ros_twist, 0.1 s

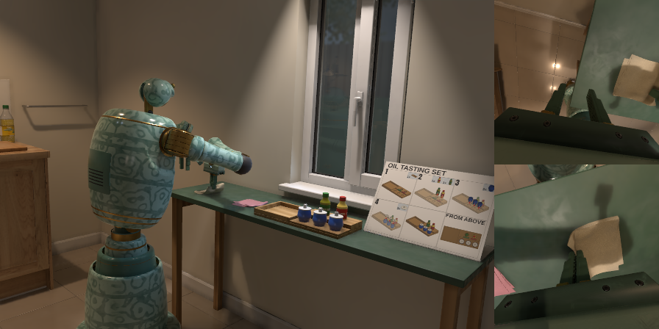R 481 -32 822, -1 5 -100, 0 100 5, 3. L 473 186 890, 0 0 -100, 0 -100 0, 40. Base. Camera -967 -1615 1314, 72 67 -17, 69 -73 3

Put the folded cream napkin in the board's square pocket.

right_twist: {linear: {x: 0.000, y: 0.003, z: 0.180}, angular: {x: -0.10, y: -0.01, z: -0.01}}
right_gripper: {position: 0.003}
left_twist: {linear: {x: 0.000, y: 0.000, z: 0.000}, angular: {x: 0.00, y: 0.00, z: 0.00}}
left_gripper: {position: 0.040}
cmd_vel: {linear: {x: 0.000, y: 0.000}, angular: {z: 0.00}}
